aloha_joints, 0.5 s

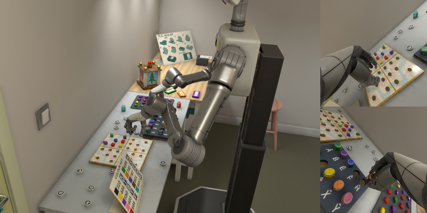R joints -1 44 -39 125 12 -61 35, 458 -237 100, 0 0 -100, 94 34 0, 21, tips 15 30 134, 25 68 136, 6 67 135, -11 47 60. L joints 16 43 -57 127 4 -76 62, 485 157 141, 1 -1 -100, -98 18 -1, 37, tips 14 -24 134, 26 -78 135, 7 -78 135, -11 -44 71. Torso joints 877. Base. Camera 159 1407 990, 14 -87 -47, -98 -19 4
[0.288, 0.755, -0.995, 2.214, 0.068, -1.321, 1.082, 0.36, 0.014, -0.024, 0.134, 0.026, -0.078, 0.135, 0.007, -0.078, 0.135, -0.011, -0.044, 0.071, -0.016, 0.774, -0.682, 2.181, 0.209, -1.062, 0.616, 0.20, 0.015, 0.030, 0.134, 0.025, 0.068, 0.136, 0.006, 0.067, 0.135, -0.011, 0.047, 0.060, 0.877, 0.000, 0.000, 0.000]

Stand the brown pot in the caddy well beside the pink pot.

[0.288, 0.755, -0.995, 2.214, 0.068, -1.321, 1.082, 0.36, 0.014, -0.024, 0.134, 0.026, -0.078, 0.135, 0.007, -0.078, 0.135, -0.011, -0.044, 0.071, -0.033, 0.725, -0.704, 2.084, 0.163, -0.986, 0.599, 0.06, 0.017, 0.048, 0.129, 0.023, 0.055, 0.132, 0.006, 0.061, 0.132, -0.011, 0.047, 0.060, 0.877, 0.000, 0.000, 0.000]
